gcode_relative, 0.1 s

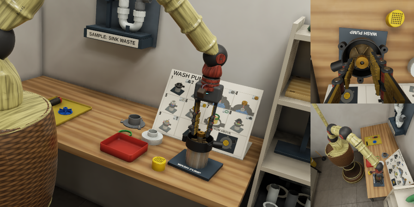R 488 -518 153, 0 1 -100, 5 100 1, 35. Base. Camera -635 -738 666, 88 32 -36, 38 -92 11

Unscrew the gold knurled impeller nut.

G91 G1 X0.7 Y-0.3 Z-0.6 A0.1 B0.1 C-12.2 S35.4
